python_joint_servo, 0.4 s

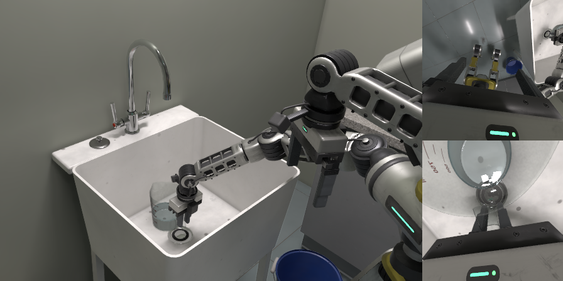R joints 58 54 -84 49 -94 59 53, 470 -512 624, 4 -6 -100, -84 -54 0, 22. L joints 152 3 -112 73 -27 98 -119, 342 -22 1175, 0 0 -100, 0 -100 0, 110. Torso joints 314. Camera 663 497 1604, -22 -82 -53, -97 21 7
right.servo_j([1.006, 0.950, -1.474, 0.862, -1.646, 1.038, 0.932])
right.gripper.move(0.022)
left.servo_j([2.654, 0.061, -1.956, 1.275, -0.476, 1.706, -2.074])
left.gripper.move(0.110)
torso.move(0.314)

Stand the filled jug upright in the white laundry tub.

right.servo_j([1.081, 1.114, -1.469, 1.120, -1.697, 1.126, 1.059])
right.gripper.move(0.000)
left.servo_j([2.656, 0.063, -1.955, 1.279, -0.476, 1.705, -2.073])
